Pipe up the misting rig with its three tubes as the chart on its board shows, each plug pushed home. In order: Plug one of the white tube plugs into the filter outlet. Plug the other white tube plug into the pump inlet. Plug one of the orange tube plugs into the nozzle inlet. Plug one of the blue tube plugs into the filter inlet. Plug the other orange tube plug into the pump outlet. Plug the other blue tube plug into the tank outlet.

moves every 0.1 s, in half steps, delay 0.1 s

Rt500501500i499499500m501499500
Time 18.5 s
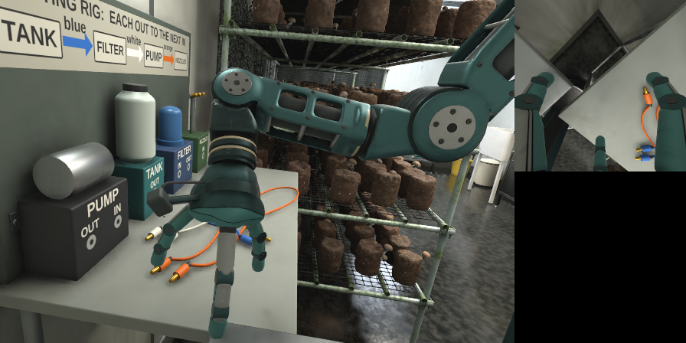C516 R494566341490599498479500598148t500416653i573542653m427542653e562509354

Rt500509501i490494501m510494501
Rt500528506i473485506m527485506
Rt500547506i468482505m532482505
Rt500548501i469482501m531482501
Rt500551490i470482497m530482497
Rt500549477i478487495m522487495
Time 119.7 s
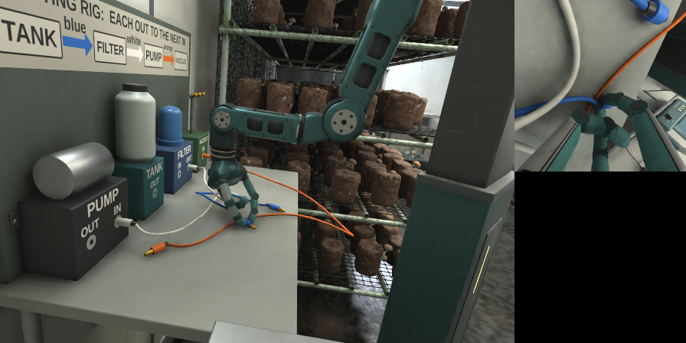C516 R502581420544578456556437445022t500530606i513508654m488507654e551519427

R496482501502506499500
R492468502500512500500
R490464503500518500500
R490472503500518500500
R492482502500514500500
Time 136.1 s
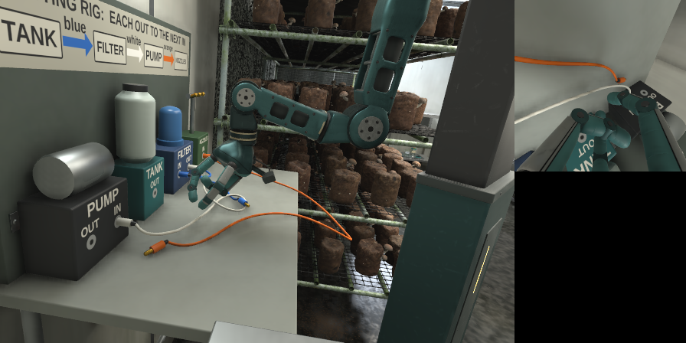C516 R480567404453577458443437448032t500530606i519511652m481511652e563521424

R507524454499488498500
R503514476500494500500
hold
hold
hold
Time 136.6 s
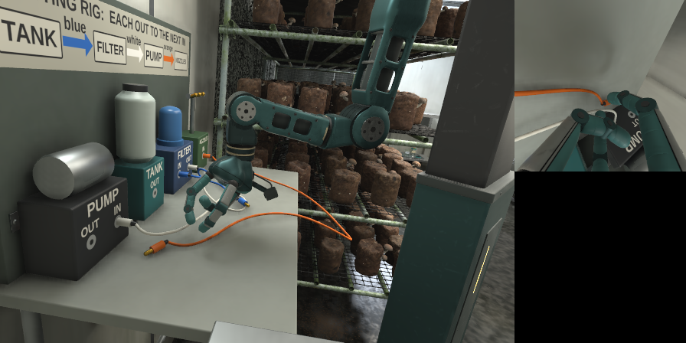C516 R482572393458578453449437442032t500530606i519511652m481511652e562520423

R501516502
R499532502
R499540502
R499536502
R501530502
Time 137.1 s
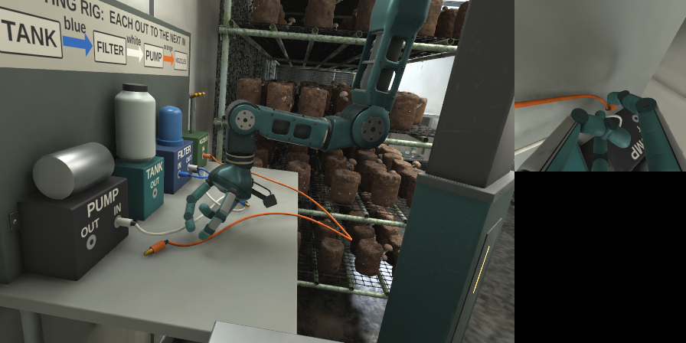C516 R482577393458578453449437442032t500530606i519511652m481511652e562520423

R502522499499500498500
R507512494
R513502486
R526502474500500500500m500500501
R534502465i501501501
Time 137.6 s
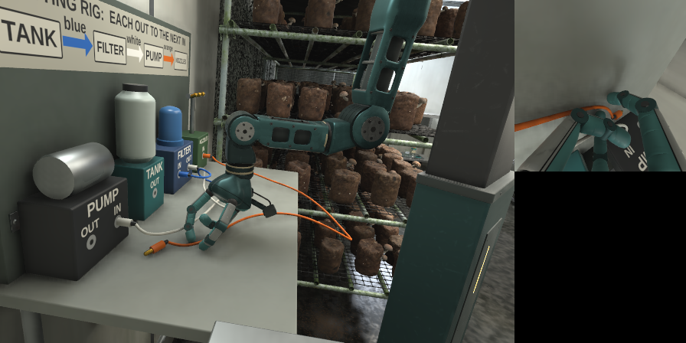C516 R483582392458578453448437442032t500530606i518510652m481511652e562520423

R540502459m501499501
R542502459i502501502m503498500
R540504459m505497498
R535500463m506496497
R518484476499498498500i499499499m501499499
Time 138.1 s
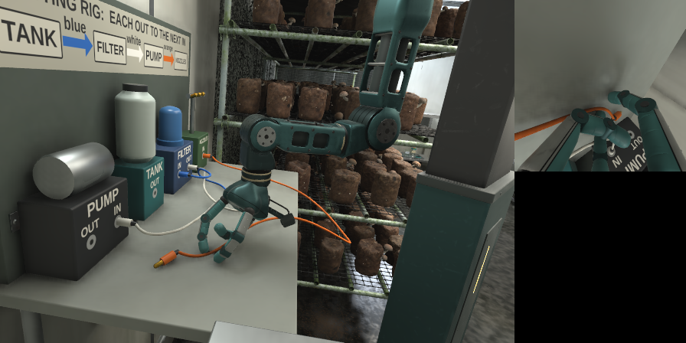C516 R492582383458577453449437442033t500530606i520511653m481511654e568521424

R493466492500494500500i498499497m498501499
R462454499500492500500i499499498m497502500
R440456501500490500500
R427468498500490500500i501500501m499500501
R425486499500492500500
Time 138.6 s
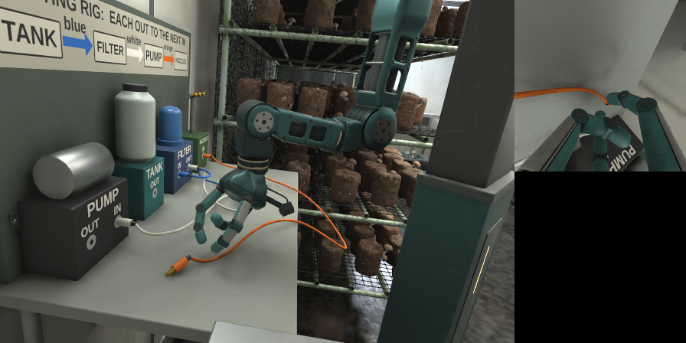C516 R488574380460577451452437440031t500530606i518510651m481511652e563521422

R439496497500494500500
R456500498500494500500
R477502500
hold
hold
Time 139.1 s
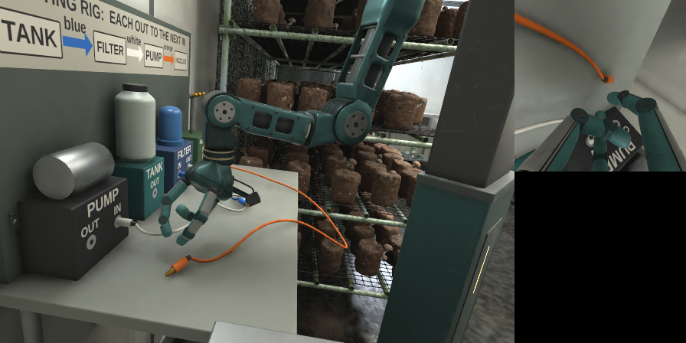C516 R474572379464577448455437437032t500530606i519511652m481511653e550518418

hold
R510502483507498496500
R518506468514496492500
R520514463518494489500
R518522470518494489500
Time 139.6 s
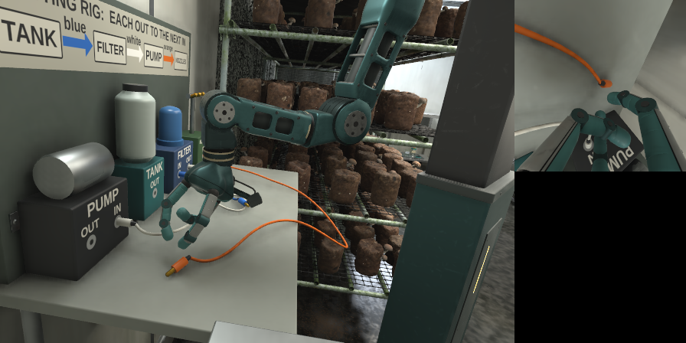C516 R476573376466581452454441433032t500530606i519511652m481511653e549518416

R512524478516496489500
R505524490510498493500
R501520498505498496500
R500516500
R500508500
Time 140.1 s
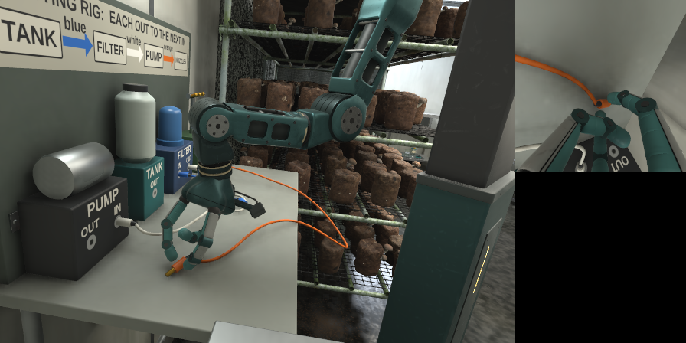C516 R479579372474588460453453426032t500530606i519511652m481511653e544516411

hold
hold
hold
Ri491495500m509495500
Ri484491496m517490496
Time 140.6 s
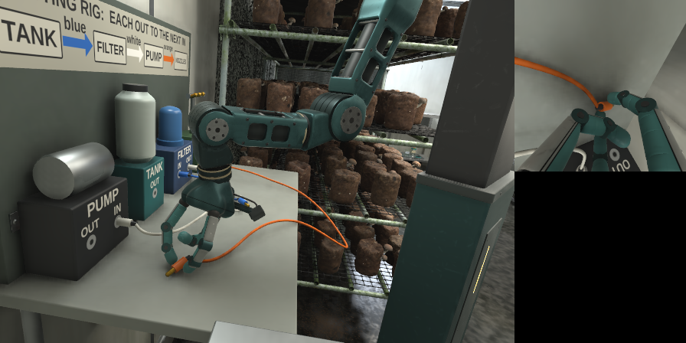C516 R479580372474588460453453426032t500530606i518511652m481511653e544516411

hold
Ri483490492m518490492
Ri479488489m522487488
Ri479488489
hold
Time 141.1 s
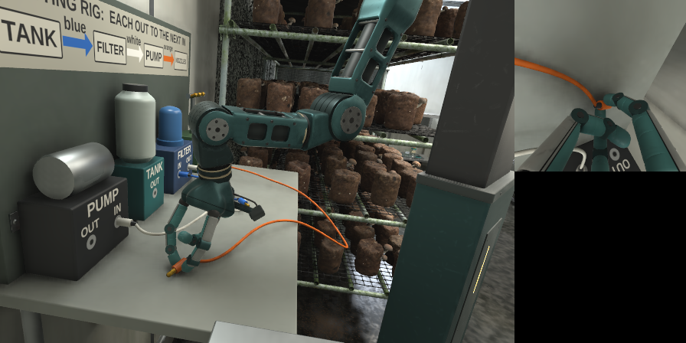C516 R479580372474588460453453426023t500530606i512507654m487507654e544516411

Ri479488488
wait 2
R499488498498506501500
R498472494496514501500
R492460488495524504500
R485458484495530506500
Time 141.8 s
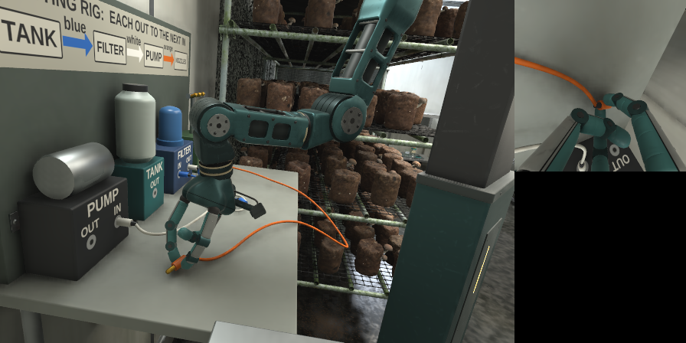C516 R479577371472587460450451428022t500530606i512507654m487507655e545516411

R475462480493534506500
R467470478493534506500
R465476481493534506500
R471482486493534506500
R474484491493534506500
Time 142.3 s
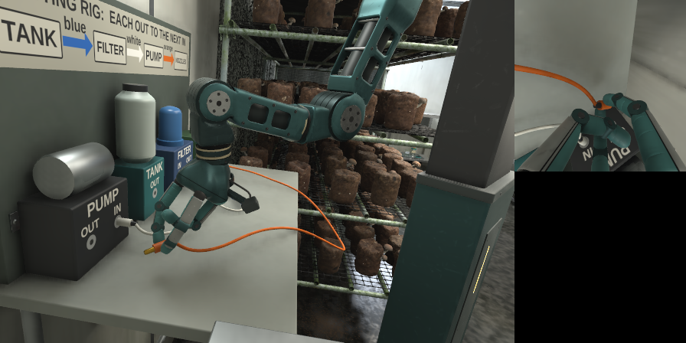C516 R472568367457584467434445448022t500530606i512507654m487507655e543515409

R476486495496534507500
R477488494496534507500
R477490494496534507500
R478492496498534507500
R479494498498534507500
